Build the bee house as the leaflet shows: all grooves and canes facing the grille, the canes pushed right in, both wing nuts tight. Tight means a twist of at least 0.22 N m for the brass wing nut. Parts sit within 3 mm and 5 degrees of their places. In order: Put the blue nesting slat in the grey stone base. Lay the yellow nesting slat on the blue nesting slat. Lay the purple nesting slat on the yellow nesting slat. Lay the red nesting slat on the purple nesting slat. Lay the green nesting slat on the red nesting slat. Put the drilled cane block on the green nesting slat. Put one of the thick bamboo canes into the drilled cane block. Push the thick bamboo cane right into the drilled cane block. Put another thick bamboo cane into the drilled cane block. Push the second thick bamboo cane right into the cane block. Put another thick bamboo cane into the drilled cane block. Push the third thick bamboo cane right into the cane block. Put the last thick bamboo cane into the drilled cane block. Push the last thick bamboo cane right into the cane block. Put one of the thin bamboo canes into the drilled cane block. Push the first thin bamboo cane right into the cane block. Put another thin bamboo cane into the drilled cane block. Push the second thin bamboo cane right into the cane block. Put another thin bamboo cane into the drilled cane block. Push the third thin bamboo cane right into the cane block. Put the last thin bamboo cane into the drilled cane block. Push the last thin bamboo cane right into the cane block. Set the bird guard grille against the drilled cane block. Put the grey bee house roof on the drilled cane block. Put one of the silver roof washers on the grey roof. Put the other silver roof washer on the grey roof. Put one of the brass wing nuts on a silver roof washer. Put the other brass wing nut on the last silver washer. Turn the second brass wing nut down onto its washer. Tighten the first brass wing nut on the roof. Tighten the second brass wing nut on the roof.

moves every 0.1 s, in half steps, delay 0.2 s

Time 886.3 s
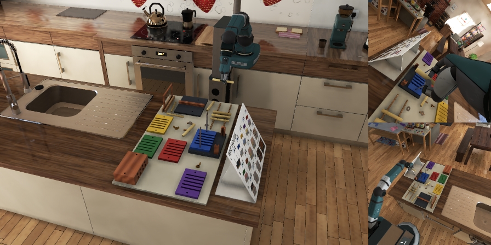C536 R550722642501600499467500406001t518534606i519556608m507545563e583677755

R498556502502500498500
R494578503504502499500
R491598505504502499500
R493606505504500499500
R493610505504500499500
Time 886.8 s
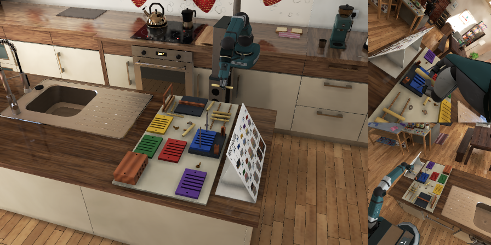C536 R549733643502600501466502406001t518534606i519556608m507545563e583678755

R493610505504502499500
R491610507504502499500
R491608507504502499500
R493608505504502499500
R493608505504500499500
